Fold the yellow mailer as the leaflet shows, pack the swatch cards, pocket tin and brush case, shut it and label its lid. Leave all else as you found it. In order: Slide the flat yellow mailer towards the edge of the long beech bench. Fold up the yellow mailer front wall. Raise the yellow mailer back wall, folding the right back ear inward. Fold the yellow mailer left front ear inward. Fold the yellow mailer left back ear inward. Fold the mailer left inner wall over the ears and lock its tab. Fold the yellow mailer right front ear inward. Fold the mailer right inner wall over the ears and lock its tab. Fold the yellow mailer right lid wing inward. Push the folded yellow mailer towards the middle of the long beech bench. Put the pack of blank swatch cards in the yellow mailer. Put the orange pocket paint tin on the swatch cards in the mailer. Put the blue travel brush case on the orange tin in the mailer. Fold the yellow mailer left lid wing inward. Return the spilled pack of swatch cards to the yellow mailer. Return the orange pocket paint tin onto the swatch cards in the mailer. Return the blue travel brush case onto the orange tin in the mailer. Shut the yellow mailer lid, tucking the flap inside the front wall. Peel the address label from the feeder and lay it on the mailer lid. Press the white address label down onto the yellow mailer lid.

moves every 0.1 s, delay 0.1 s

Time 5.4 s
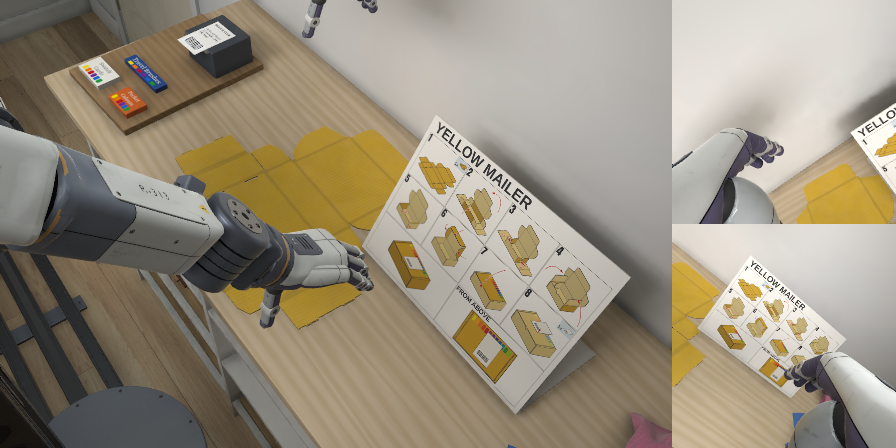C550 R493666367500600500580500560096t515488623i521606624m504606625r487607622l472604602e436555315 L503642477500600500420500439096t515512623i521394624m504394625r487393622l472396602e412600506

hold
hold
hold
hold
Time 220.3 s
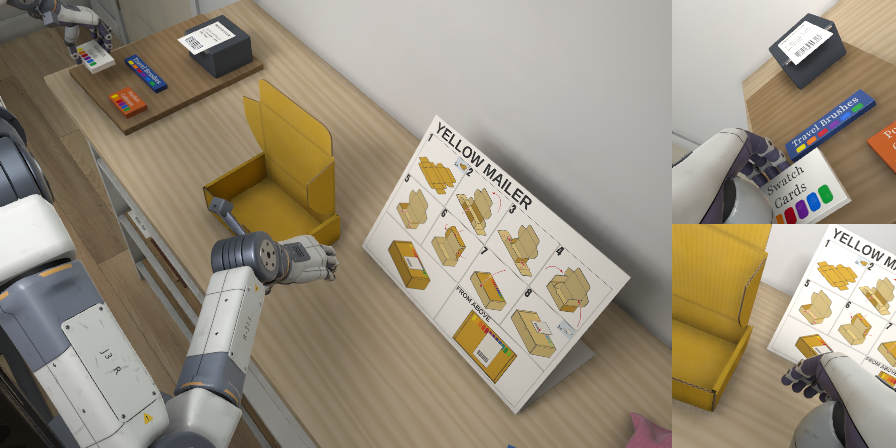C550 R484724415486597520582500557086t515496625i521597626m504597625r488598621l473595607e459669309 L359733581500600500423500436053t515489624i521421625m504421625r487421622l473425609e292652510

L526469467
L534485456
L538494452500499500500
L539499451
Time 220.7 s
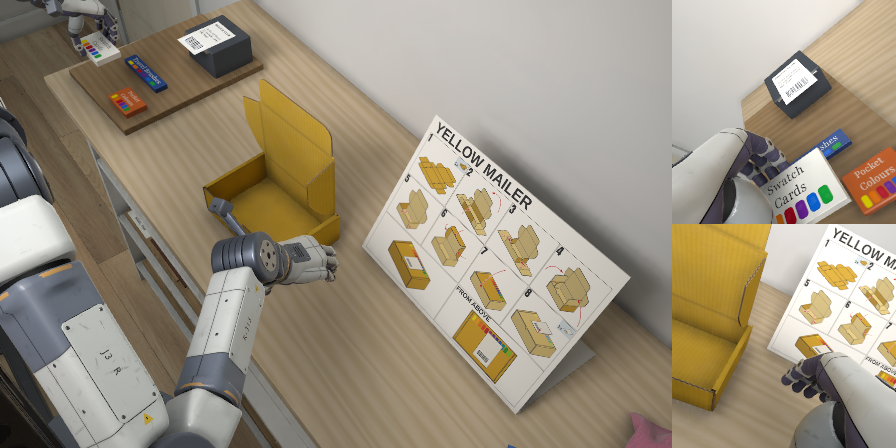C550 R484724415486597520582500557086t515496625i521597626m504597625r488598621l473595607e459669309 L370722567500600500423500436053t515489624i521421625m504421625r487421622l473425609e287645509

L539500450500499499500
L538500450499499499500
L538501450
L539500450
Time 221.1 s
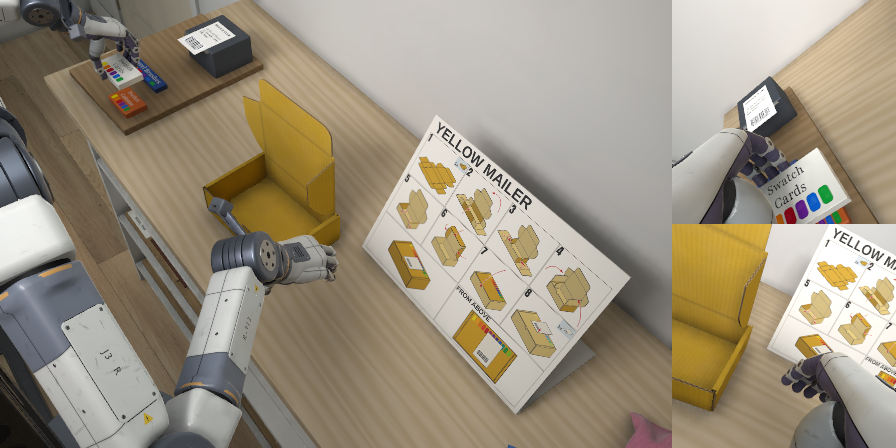C550 R484724415486597520582500557086t515496625i521597626m504597625r488598621l473595607e459669309 L386722547500600500424500435053t515489624i521421625m504421625r487421622l473425609e289656506

L539500450
L539500450500499500500
L539500451
L539500450
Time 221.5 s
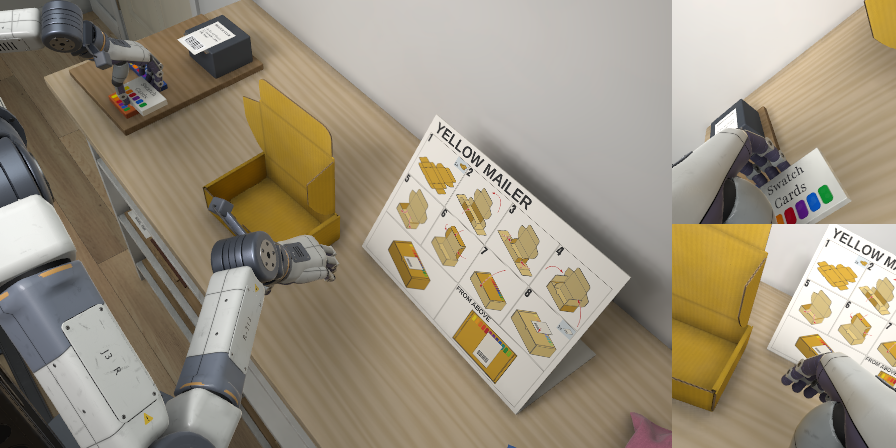C550 R484724415486597520582500557086t515496625i521597626m504597625r488598621l473595607e459669309 L402722526500600500425500434053t515489624i521421625m504421625r487421622l473425609e299672502

L539500449t501481498i499510499
L538501450499499500500
L540500450
L540501450
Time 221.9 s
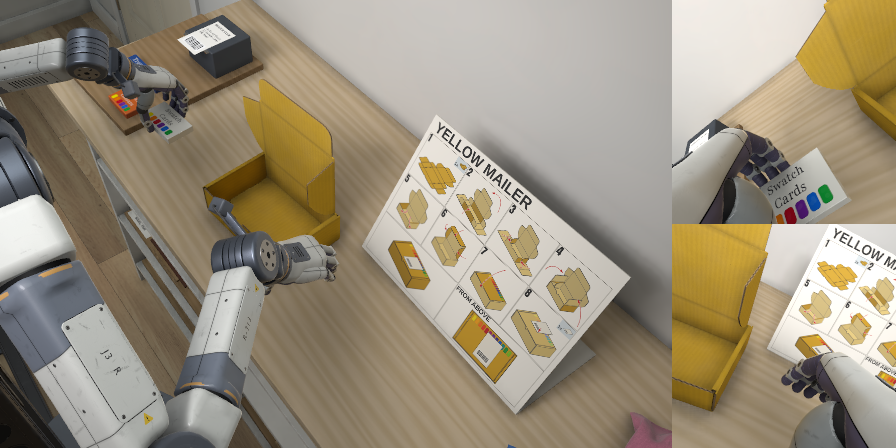C550 R484724415486597520582500557086t515496625i521597626m504597625r488598621l473595607e459669309 L418722506500600500426500433053t515489624i521421625m504421625r487421622l473425609e316689494

L540503451500500500500
L541505451
L542505452
L544505454
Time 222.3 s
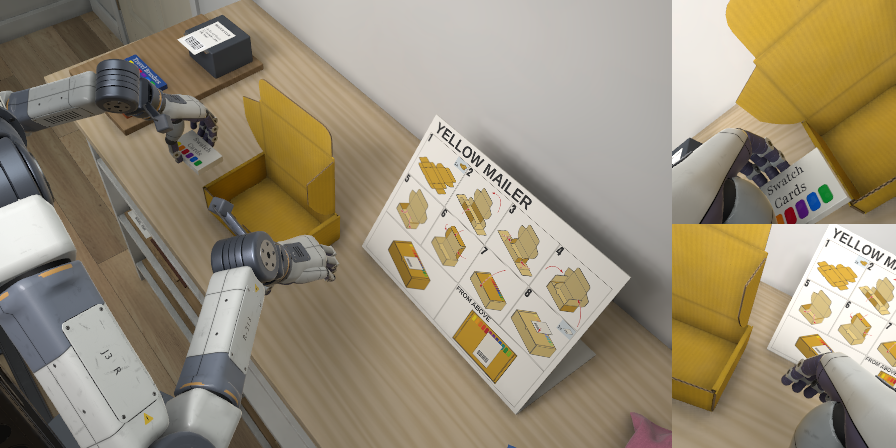C550 R484724415486597520582500557086t515496625i521597626m504597625r488598621l473595607e459669309 L435723486500600500426500433053t515489624i521421625m504421625r487421622l473425609e336701483

L546506457e551503486
L550506465e553498493
L552508475e551495490
L546519483e539496486
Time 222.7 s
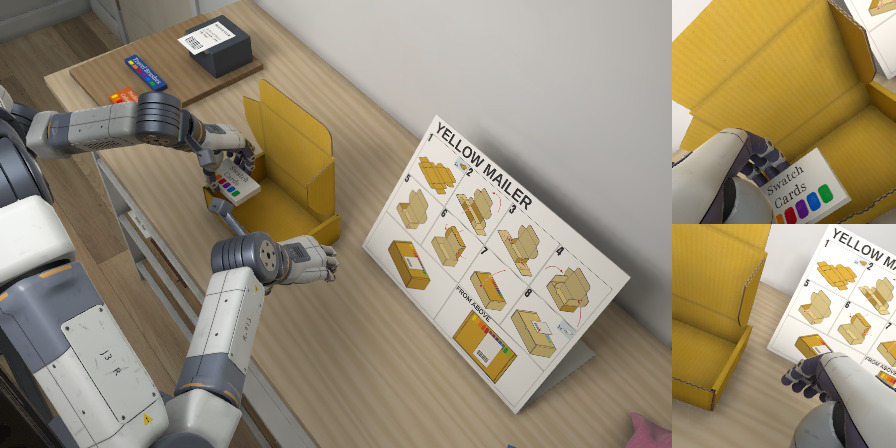C550 R484724415486597520582500557086t515496625i521597626m504597625r488598621l473595607e459669309 L455726470500600500426500433053t515489624i521421625m504421625r487421622l473425609e357703475

L535531490
L520540497
L510542501
L504539503
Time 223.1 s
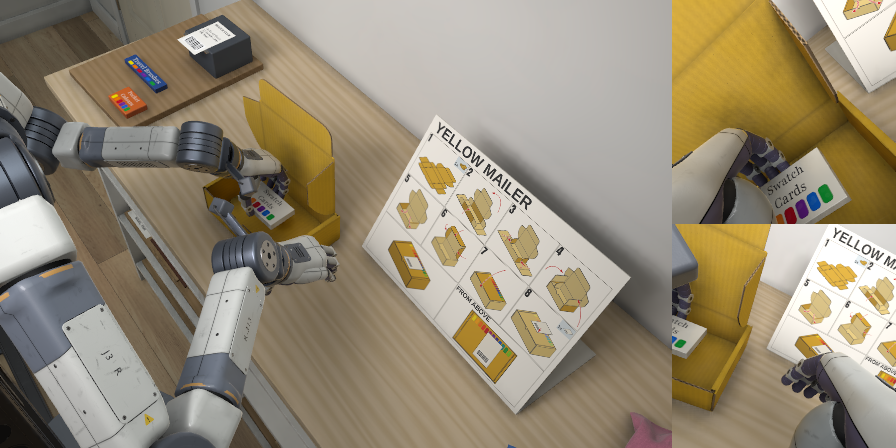C550 R484724415486597520582500557086t515496625i521597626m504597625r488598621l473595607e459669309 L468738466500600500426500433053t515489624i521421625m504421625r487421622l473425609e369702470

L502532503
L501523502
L500517500
L499509500
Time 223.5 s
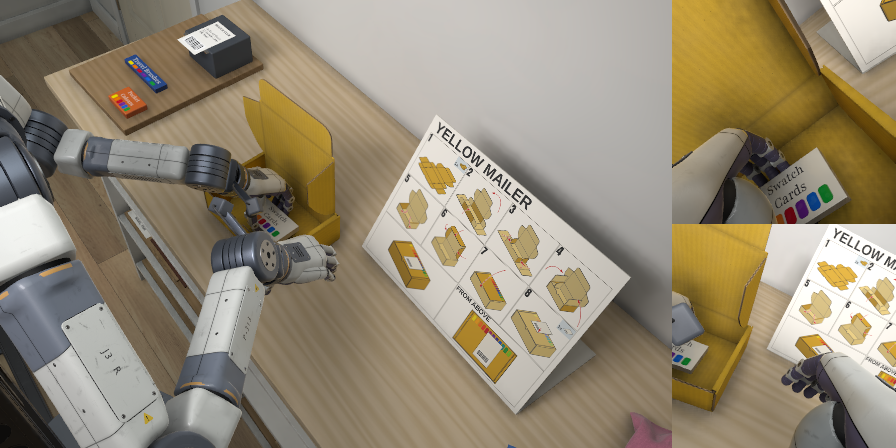C550 R484724415486597520582500557086t515496625i521597626m504597625r488598621l473595607e459669309 L469750467500600500426500433053t515489624i521421625m504421625r487421622l473425609e369702469

hold
hold
hold
L500500500
L500501500t500490500i500505500m500503500r500501500
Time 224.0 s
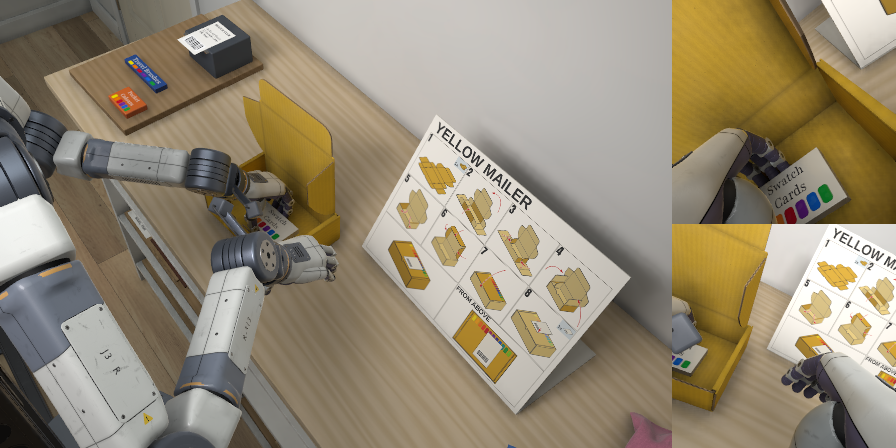C550 R484724415486597520582500557086t515496625i521597626m504597625r488598621l473595607e459668309 L469752467500600500426500433054t515489625i521421625m504421625r487421622l473425609e368702468

Lt501500500i500501500m500501500r500501500
L500502500t500502500i500498500m500498500r500498500l500498500
Lt500504500i500496500m500496500r500495500l500495500
L500494499t500509500i500488500m500488500r500487500l500487500
L499481499t500515499i500481499m500481499r500484500l500481497e501499505
L498464499t500510499i500486499m500486499e501499507
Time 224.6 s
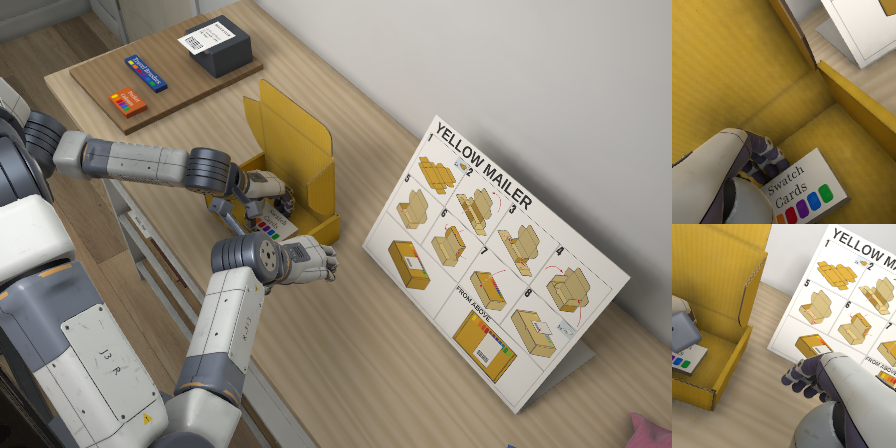C550 R484724415486597520582500557086t515496625i521597626m504597625r488598621l473595607e459668309 L469750467500600500426500433069t515496625i521413626m504413625r487412622l473415610e369702468

L494451498t500504500i500495500m500494500e501499506
L482450501t500499500e493500507
L466458507l499499500
L453471516m500501500
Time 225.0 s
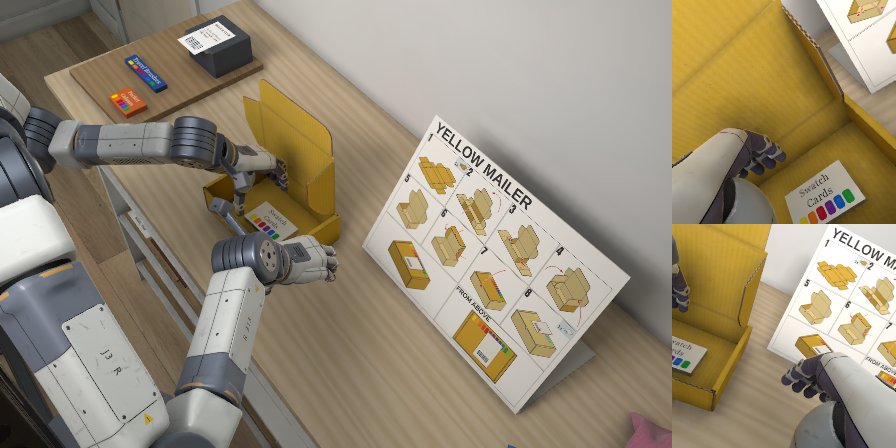C550 R484724415486597520582500557086t515496625i521597626m504597625r488598621l473595607e459669309 L464732467501600500426500433085t515503624i521404626m504403625r487403622l473404606e368702471

L448482525l500499500
L448489533
L452493540e451492529
L456494544e452487532
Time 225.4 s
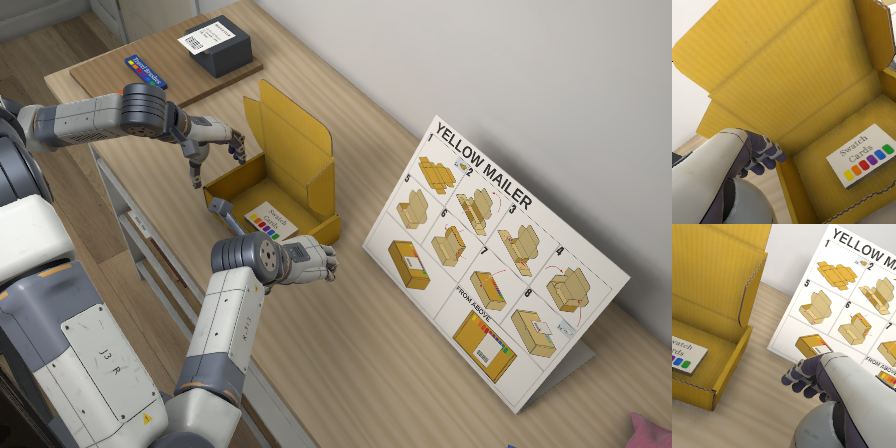C550 R484724415486597520582500557086t515496625i521597626m504597625r488598621l473595607e459668309 L444724477501600500425500433084t515503624i521404626m504404625r487403622l473404607e350703478

L459495546e452483531
L460496547e451478529
L460498548e451473529
L460500549501501500500
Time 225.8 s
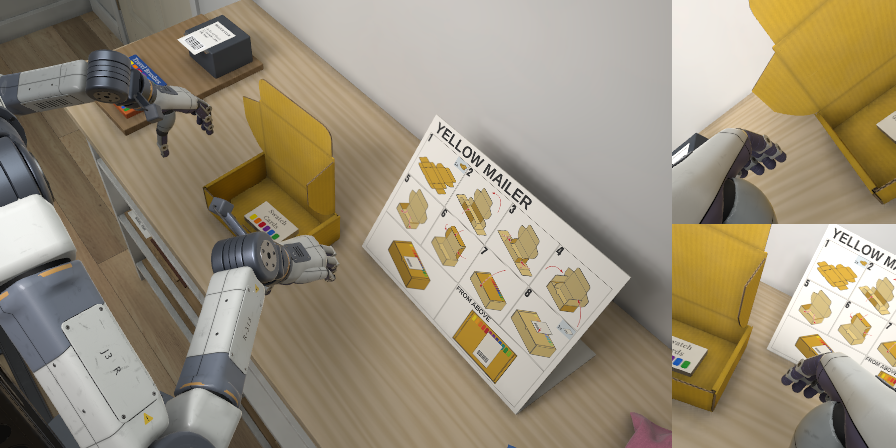C550 R484724415486597520582500557086t515496625i521597626m504597625r488598621l473595607e459668309 L426722496501600500425500433084t515503624i521404626m504404625r487403622l473404607e330696491

L461501550
L462502550500502500500
L462502550
L462502551500502500500
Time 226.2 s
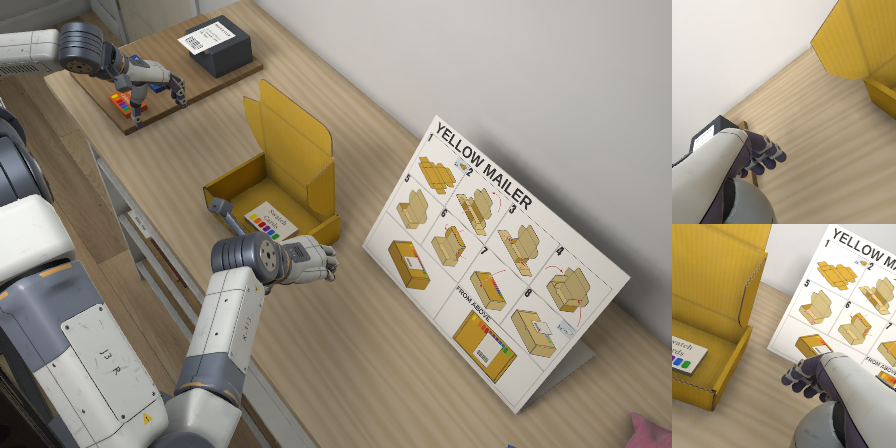C550 R484724415486597520582500557086t515496625i521597626m504597625r488598621l473595607e459668309 L410723516501600500424500435084t515503624i521404626m504404625r487403622l473404607e310682501

L462502551
L462503550500502500500
L462504550
L467513544
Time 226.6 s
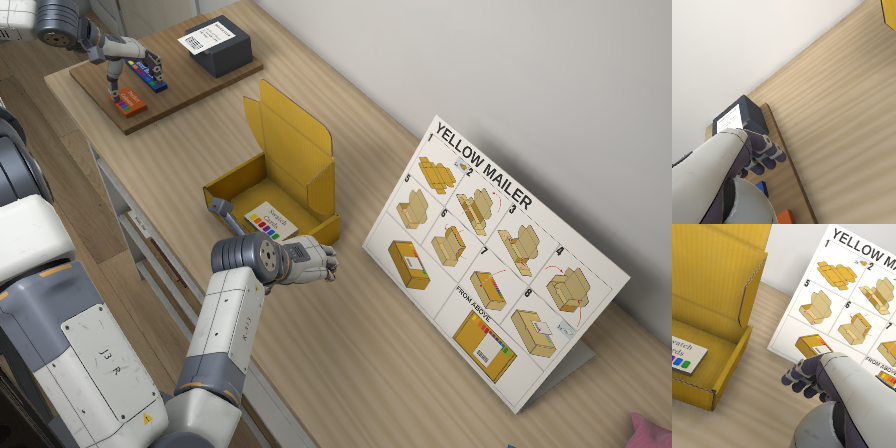C550 R484724415486597520582500557086t515496625i521597626m504597625r488598621l473595607e459668309 L395724537501600500422500437084t515503624i521404626m504404625r487403622l473404607e296661509

L476530533501501500500
L486533519
L494519508
L498505502
